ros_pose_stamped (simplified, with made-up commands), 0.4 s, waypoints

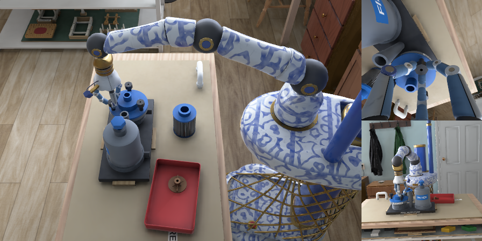R 694 80 957, 0 0 -100, 64 -77 0, 22, tips 0 -20 146, 17 8 146, -15 9 146. Base. Camera 268 817 1874, 14 -60 -78, -97 -23 0
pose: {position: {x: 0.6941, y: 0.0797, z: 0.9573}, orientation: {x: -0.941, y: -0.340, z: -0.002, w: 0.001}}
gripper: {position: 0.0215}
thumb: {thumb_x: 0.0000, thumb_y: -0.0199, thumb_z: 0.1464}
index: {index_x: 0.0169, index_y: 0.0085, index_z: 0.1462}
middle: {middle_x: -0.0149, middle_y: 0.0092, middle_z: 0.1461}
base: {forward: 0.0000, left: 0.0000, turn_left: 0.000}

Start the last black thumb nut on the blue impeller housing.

pose: {position: {x: 0.6938, y: 0.0796, z: 0.9579}, orientation: {x: -0.995, y: 0.103, z: -0.002, w: 0.002}}
gripper: {position: 0.0068}
thumb: {thumb_x: 0.0000, thumb_y: -0.0024, thumb_z: 0.1380}
index: {index_x: -0.0010, index_y: -0.0043, index_z: 0.1352}
middle: {middle_x: 0.0029, middle_y: -0.0044, middle_z: 0.1344}
